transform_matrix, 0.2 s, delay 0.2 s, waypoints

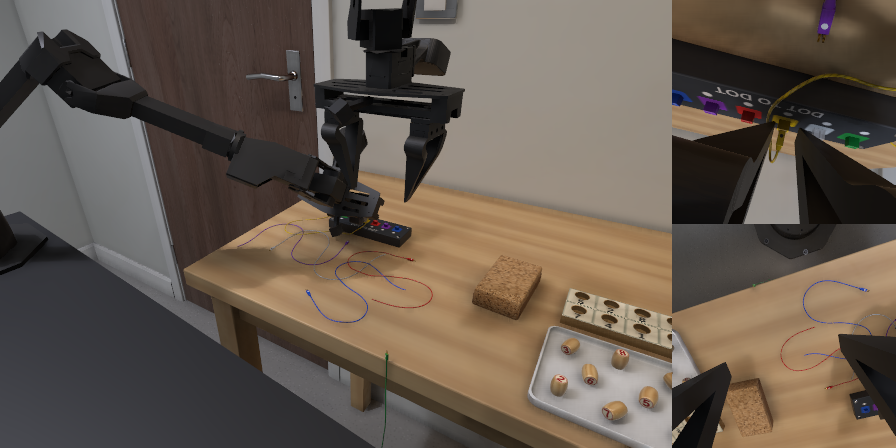R 340 -127 207, 0 -1 -100, -3 100 -1, 66. L 548 44 36, 77 3 -64, -5 100 -1, 14. Camera -28 -357 383, 69 55 -46, 61 -79 -2
right matrix: -1.000 -0.030 -0.002 0.340 -0.030 1.000 -0.010 -0.127 0.002 -0.010 -1.000 0.207; gripper: 0.066
left matrix: -0.640 -0.049 0.767 0.548 -0.039 0.999 0.032 0.044 -0.767 -0.009 -0.641 0.036; gripper: 0.014

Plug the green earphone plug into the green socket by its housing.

right matrix: -1.000 -0.028 -0.007 0.340 -0.028 0.999 -0.019 -0.186 0.007 -0.019 -1.000 0.206
left matrix: -0.636 -0.044 0.771 0.505 -0.040 0.999 0.024 0.017 -0.771 -0.015 -0.637 0.069; gripper: 0.020
